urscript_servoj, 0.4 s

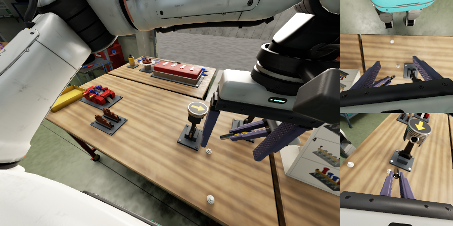R joints 95 53 -105 93 134 -56 103, 487 -125 129, -1 70 -72, 99 12 10, 19. L joints 115 3 -83 96 -64 95 -82, 321 -59 272, 0 0 -100, -4 100 0, 105. Torso joints 384. Base. Head 19 44. Camera 148 27 508, 68 24 -69, 33 -94 0
servoj([1.6653, 0.9265, -1.8397, 1.6303, 2.3393, -0.9711, 1.8043]) # right
rq_move(217) # right
servoj([2.0156, 0.0596, -1.4480, 1.6734, -1.1166, 1.6615, -1.4344]) # left
rq_move(46) # left
set_torso([0.384])
set_base([0.000, 0.000, 0.0000])
set_head([0.3388, 0.7604])

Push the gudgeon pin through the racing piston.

servoj([1.4515, 0.9731, -1.6811, 1.5978, 2.5856, -0.8964, 1.6087]) # right
rq_move(255) # right
servoj([1.9396, -0.0112, -1.5793, 1.8236, -1.2139, 1.4685, -1.2055]) # left
set_base([0.000, 0.000, -0.0003])
